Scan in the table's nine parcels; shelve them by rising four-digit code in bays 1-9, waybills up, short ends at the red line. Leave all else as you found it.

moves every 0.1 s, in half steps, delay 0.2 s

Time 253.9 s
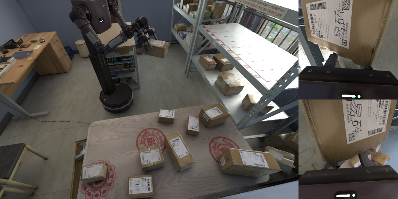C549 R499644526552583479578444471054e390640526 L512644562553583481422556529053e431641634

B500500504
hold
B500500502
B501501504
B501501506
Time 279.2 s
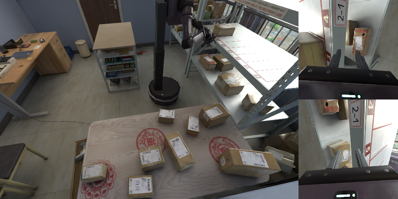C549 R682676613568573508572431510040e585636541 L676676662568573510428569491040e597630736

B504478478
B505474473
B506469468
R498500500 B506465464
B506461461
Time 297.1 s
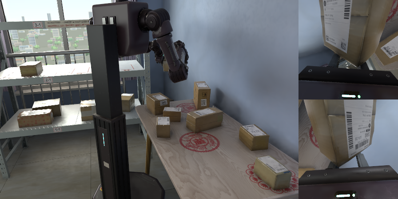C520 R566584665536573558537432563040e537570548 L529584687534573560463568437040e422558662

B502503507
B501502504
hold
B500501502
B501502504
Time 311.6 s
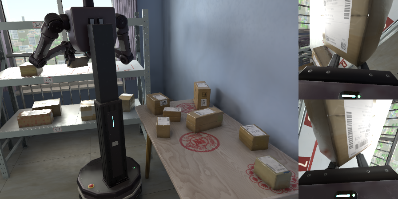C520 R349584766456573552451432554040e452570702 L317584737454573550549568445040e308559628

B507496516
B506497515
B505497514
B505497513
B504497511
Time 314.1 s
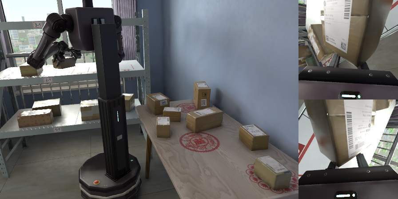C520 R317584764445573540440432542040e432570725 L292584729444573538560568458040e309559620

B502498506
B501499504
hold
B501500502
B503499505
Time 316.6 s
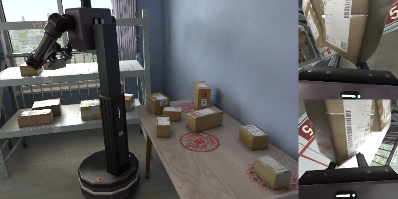C520 R296584758439573531434432532040e415570738 L277585719439573529566568467040e311559614

B504500513
B503500510
B502500506
hold
hold
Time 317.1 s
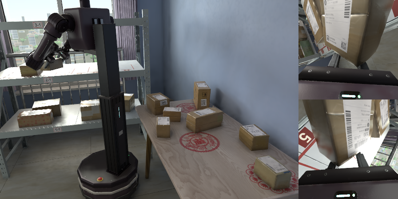C520 R290584755438573528433432529040e410570739 L272585715437574526567568470040e311559612

hold
hold
hold
hold
hold
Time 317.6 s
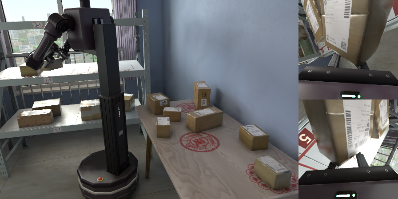C520 R290584755438573528433432529040e410570739 L272585714437574526567568471040e311559611

hold
Le491494512
hold
Le490492518
R491498496501494502500 L503496505501494502500
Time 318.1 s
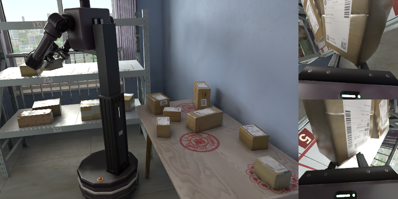C520 R290584755438573528433432529040e410570739 L272585714437573526567568471040e311558612

R463502496501480502500 L500498519501480502500
R441506498501470502500 L497500530503470501500
R433508498499466503500 L495502531504468502500
R436510494498466501500 L495506526503468501500
R440510489500466500500 L495506524503466501500
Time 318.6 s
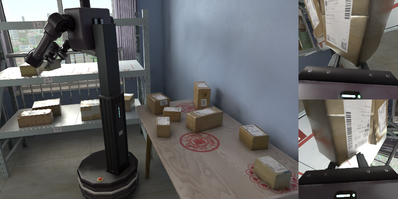C520 R281586758434573519429431518040e404571736 L270586716433573515570569481040e308556619

R442510488501466502500 L496504525503466501500
R442512488501466502500 L494504529503466501500
R446514495500468500500 L496510537503468501500
R456522508500470500500e439456527 L500514551503470501500
R470526520500476500500 L503518563503476501500
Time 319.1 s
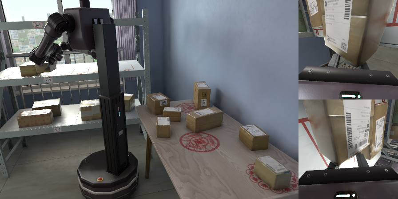C520 R265590763431573498428431496040e386564738 L267590720432573495573569503041e308554632

R488522526 L504514570
R499518526500496500500 L502508566
R497514518 L495504559
R492512507 L492504545
R496516489 L494506529503498501500
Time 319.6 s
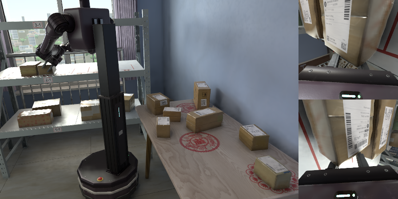C520 R258596776432572489429431486040e376554747 L266597734433573486572569513041e311549650

R500516477 L499506517
hold
R501510471
hold
hold
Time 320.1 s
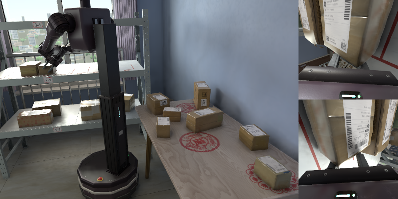C520 R258598779431571489430430487040e374551750 L265599737432572486571569513040e313546656

R501506471500498496513 L499500510502498499513
hold
hold
hold
hold
hold
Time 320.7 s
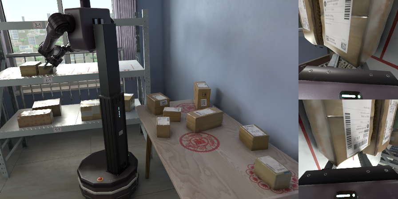C520 R257598779431572489430430486051e373550750 L265599737432572486571569513047e313546656

R501508474 L502498508
R500504484 L503498498
R499502494 L506496487
R497498507 L506494478
R499492514 L505492474
hold
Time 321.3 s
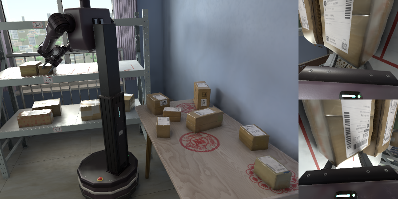C520 R257599779432572488429431486053e372549750 L265599736433573487571569513053e313547654

R504496500
hold
hold
hold
L501498495
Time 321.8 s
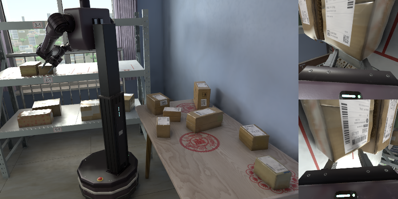C520 R256598781432573488429431486053e371547751 L266598733433573486571569514053e312548651

R503496493
R505496492 L502498492
hold
hold
hold
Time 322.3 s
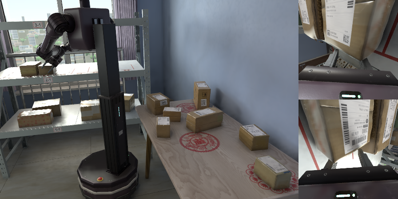C520 R256598781432573488429431486053e371547751 L266598733433573486571569514053e312548651

R540494509 L501492497
R580490520 L501486497
R597490526 L502484496
R596488524e556532504 L504484495
R596490517500504500500e557534494 L500482493500504500500
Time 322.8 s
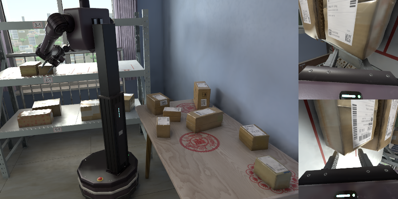C520 R264597784432573489429431486053e378552752 L266597733433573486571569514053e311548651

R595490507500510500500e566538486 L498478489501510502500
R590488486499520503500e576548464 L500472484502520503500
R586484468500528504500e582552442 L503464482500530504500
R578480458500534504500e578546432 L510458485500536504500
R570474465500536504517e571534432 L517458490502536503517
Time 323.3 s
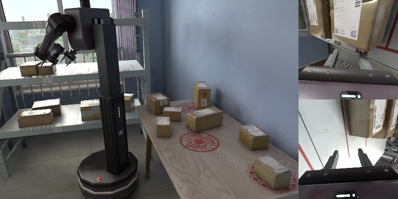C520 R288595788431572493428431490053e398565748 L266593732431572490571569510053e309549645

R561468478500536504500 L523460500502536503500
R555462491500538504500 L529462510500536504500
R551456500500538504500 L536464518500536504500e491496489
R550450505502536503500 L542464524500536504500
R547446512502536503500 L546462526500536504500
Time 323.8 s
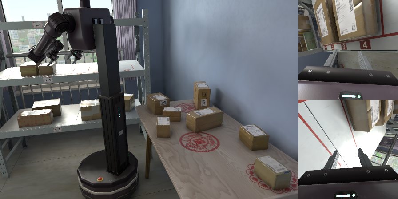C520 R309587780430569519433427516053e418573730 L271581731430569518567573484060e305551633

R546442515503536505500 L550462526502536503500
R544440516503536505500 L553460527502536503500
R543446514500534504500 L550464526500534504500
R526468508499520503500 L531478517501520502500
R508488502
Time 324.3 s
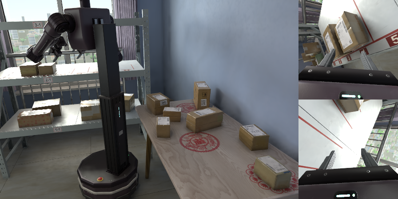C520 R322572784438565544446424536070e428573727 L284570738437566542554575463070e304550632

R500496500502502499500 L499500498
L498500497500500500500
hold
hold
B499501495
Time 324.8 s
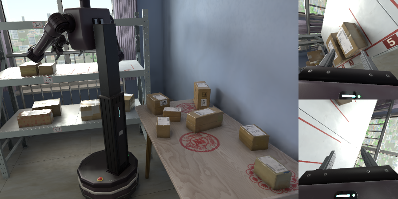C520 R325568786442565549450424541070e431572729 L288568741441565547550576459070e304550632

B498503487
L502498496 B496505478
B494507469
B492508460
B491510452
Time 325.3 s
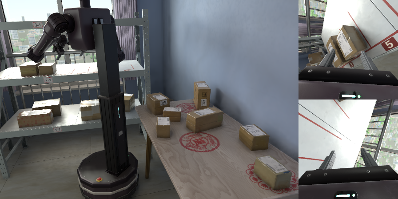C520 R330568787444565551451424543070e434572727 L291568744443565550549576457070e303550634

R502498496 B490512445
B489513439
B488515433
B488516429
B487517425
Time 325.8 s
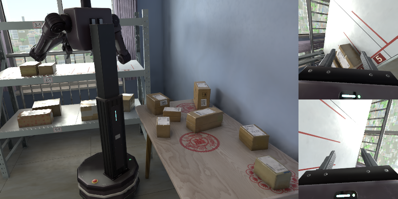C520 R354568790453565560459424551070e448572712 L309568754452565559541576449070e302550646

B487517423
B486517421
B486517421
B486518421
B487518422
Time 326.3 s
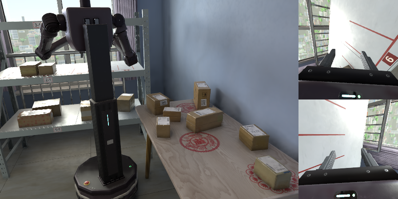C520 R399568786474565572477424561070e463572684 L345568765472565571523576439070e304550663

B487516425
B487515430
B488514435
B490513440
B491512446
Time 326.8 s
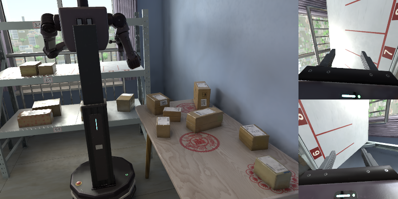C520 R437568769496565576496424565070e469572654 L380568765494565576504576435070e311550679

B491510454
B493508462
B495506470
B496505478
B497503488
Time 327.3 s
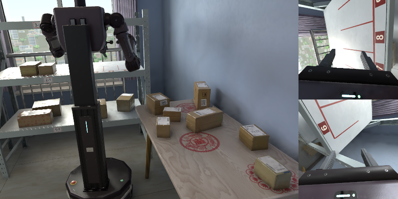C520 R460568752511565575508424564070e468572633 L402568760509565575492576435070e319550689

B499501495
B500501494
B501504485
B501506475
B501508466
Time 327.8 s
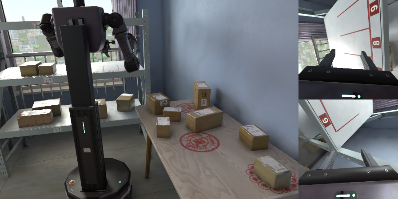C520 R465568747515565575512424564070e468572627 L408568758513565575488576436070e321550691

B501510458
B502513450
B503514443
B503515437
B503516432
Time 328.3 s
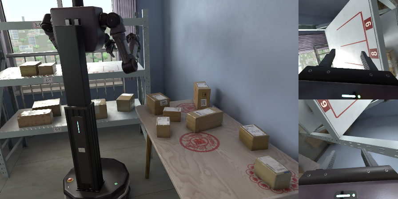C520 R478568736525565572521424562070e463572617 L423568754523565572479576438070e327550701

B503518428
B503519424
B503519421
B504519420
B504519421
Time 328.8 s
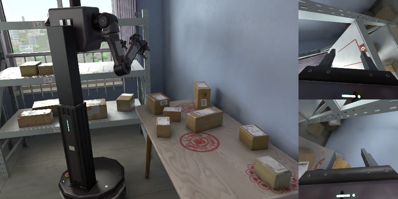C520 R497568711543565562536424554070e452572600 L449568743541565564464576446070e342550717

B503519422
B503518424
B503518427
B503517431
B503515436
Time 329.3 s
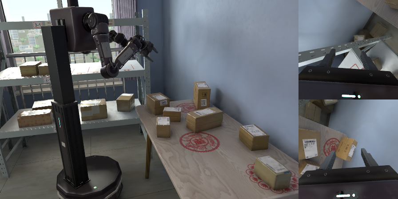C520 R510568677560565546551424541070e433572585 L474568722559565548449576459070e364550729

B503514443
B502513449
B501510456
B501508465
B501507474
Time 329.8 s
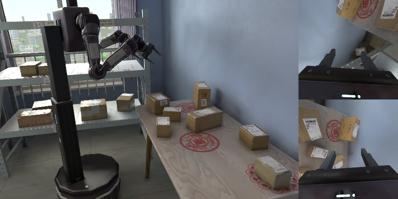C520 R513568649569565531559424528070e417572578 L488568702568565533441576472070e383550734

B501505482
B500502491
hold
hold
hold
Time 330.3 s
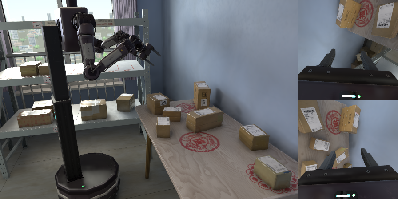C520 R512568638572565525561424522070e410572576 L492568693571565527439576478070e391550734

R497500501 L497500501
R497510501e506512501 L496510503e502510501
R497524501e504528505 L496524503e502526501
R497538501e503538499 L497538501e502536501
R497548501e506536485 L498548499e502534505
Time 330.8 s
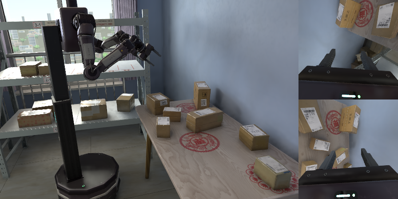C520 R512569638572565525561424522070e410573575 L492569693571565527439576478070e391551735

R496550500e508534481 L497550501e502534508
R496540500e506540497 L496540500e501538503
R497536501e503542506 L496536500e501540498
R497538501e503540504 L496538500e503538499
R497540501e504540500 L497540501e502538501
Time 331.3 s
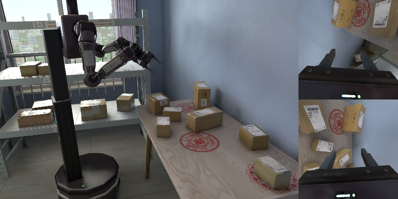C520 R512582638572565525561424522070e410583572 L492582693571565527439576478070e391561736

R497534501e504544509 L499534502e502542496
R497522501e502548526 L497522501e503544490
L496508500e502524492
Le501504498
L497498501
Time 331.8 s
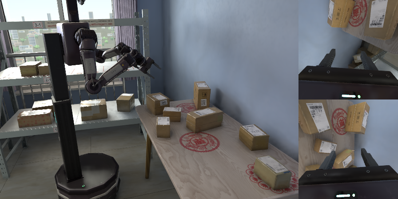C520 R512591638572565525561424522070e410595575 L492591693571565527439576478070e391573735

hold
hold
R504536509 L503536506
R512572516500498500500 L509570512500498500500
R517584514 L514582517
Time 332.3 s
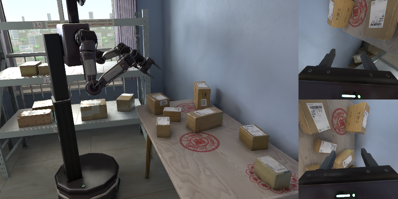C520 R512591638572565525561424522070e410596576 L492592693571565527439576478070e391574734

R517584514500498500500e529474463 L514582517
R515584515e522486485 L510582519500498500500
R514582517501498498500e521494500 L509582516
R514582517 L510582515
R513576514500498500500 L511574513
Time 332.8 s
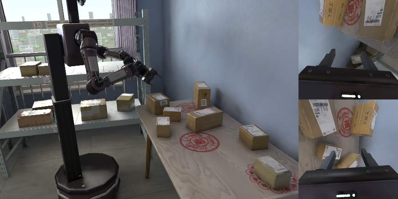C520 R517614642571565525561424523070e418588560 L496613697570565528439576477070e394564742

R507546508500498500500 L505544507
L499514502
hold
hold
L495498502500498500500
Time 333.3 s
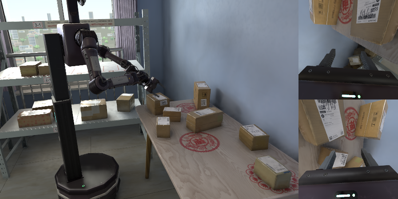C520 R520629645571565527561424524070e421588562 L499629699570565528439576477070e397563740

hold
R502500501
R502500501 L498498499
hold
hold
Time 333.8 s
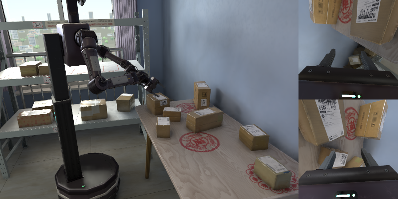C520 R520629645571565527561424524070e421588562 L499629699570565529439576476070e397563740

hold
R496532500 L497534501499502497500
R495564502 L497570501
R496572503 L499576502
R497566501 L498568499
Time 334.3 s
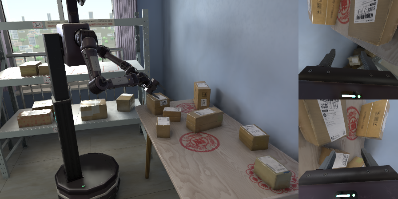C520 R520634645571565527561424524070e421588563 L499634699571565528440576477070e397563739

R496564500 L496564500
R496562500 L496562500
R497562501 L497564501
R498558504 L498558499
R493536512 L501534489
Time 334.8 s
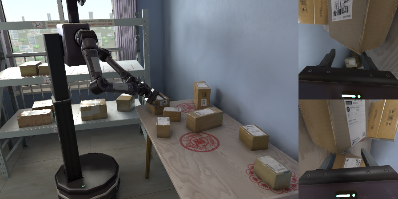C520 R520653645571565527561424524070e421590567 L499653699571564528440576477070e399568731

R489510519 L504510480
R487496525 L505498478
R487496525 L505496478
R489496519
L503496481
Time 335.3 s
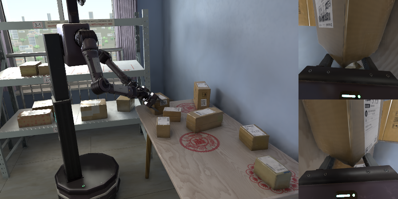C520 R519660649571565526561424523070e422592572 L500660696571564529440576477070e401572723

hold
L501496482
R491492516 L501492482
R490470515 L501470482
R490442515 L501442482e506478526
R490416515 L501416482
R490402515e498494483 L499400481
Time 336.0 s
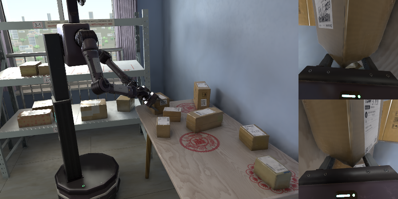C520 R519658649571565525561424524070e422592572 L501659696570565529440576477070e401571724

R491396513e498494487 L502394480
R492394511504500497500 L504394480498504499500
R492396507504504497500 L511394476498510499500
R491396500501508498500 L515394472498514499500
R490398493501514498500 L523396467498518499500
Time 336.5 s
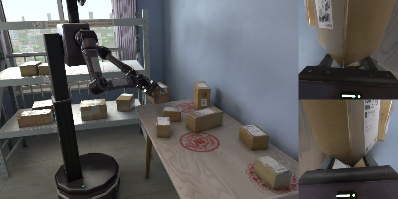C520 R518637649571566525561425524070e421590566 L501637696571564529440576477070e399564735

R490398485502520496500 L531398460498524499500
R490402476502526496500 L539400453498530499500
R490404472504528497500 L542402448498534499500e531470489
R488406471502530496500 L545404442498536499500
R489412474502530496500 L542412443497536501500
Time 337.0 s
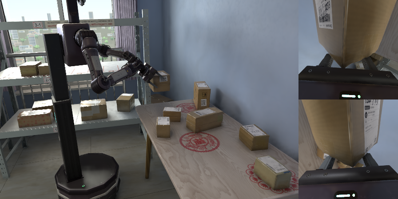C520 R518611643574566514564425514070e426586562 L507611692574564519437576486070e400560739

R493442487502518496500 L523442453497524501500
L502474471498510499500
R494488511499500497500
R494490511
hold
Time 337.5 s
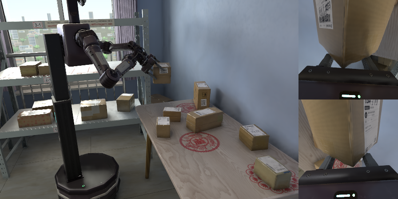C520 R517593635575566497566425498070e439577558 L518593685576565501435576501070e406554737

hold
hold
B495503500
B487508500
B477513500
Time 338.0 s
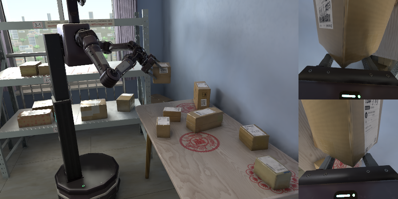C520 R517592635575566496566425499070e440576558 L518592685576565501435576501070e406554737

B468518500
B461522500
B455526500
B449528500
B445530500
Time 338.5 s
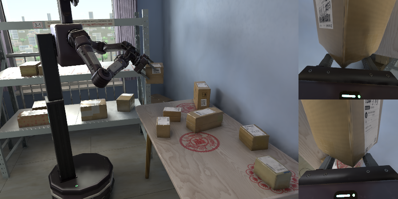C520 R501592635575566496566425499070e424576557 L502592685576565501435576501070e389554738

B444532500
B443533500
B444532500
B446530500
B450528500
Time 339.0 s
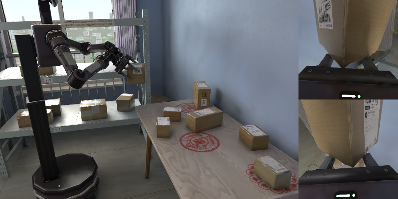C520 R466592635575566496566425499070e389576558 L467592686576565501435576501070e355554738

B456525500
B463521500
B470517500
B479512500
B488507500
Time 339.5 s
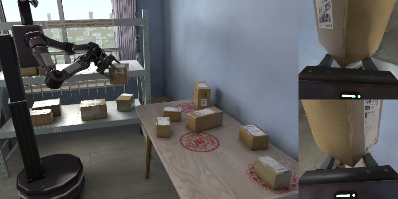C520 R435592636575566496566424499070e359577559 L436592686576565501435576501070e325554738

hold
B500500502
B501501505
B501502507
B500503509
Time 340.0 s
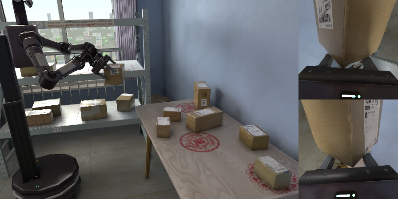C520 R429592637575566497566425499070e352577560 L430593687576565501435576501070e318553738

B500504512
B500504513
B501504514
B501505516
B501505516
